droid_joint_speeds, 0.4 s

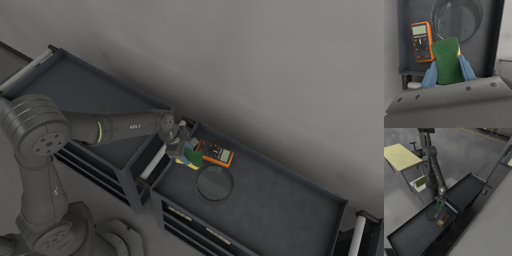R joints -28 25 104 -35 41 -100, 503 158 159, 40 -21 -89, -47 -88 0, 49. Camera 349 -269 1102, 18 49 -85, 97 -25 6

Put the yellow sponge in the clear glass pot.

[0.43, 0.20, -0.37, 0.29, 0.17, -0.29, 0.57]
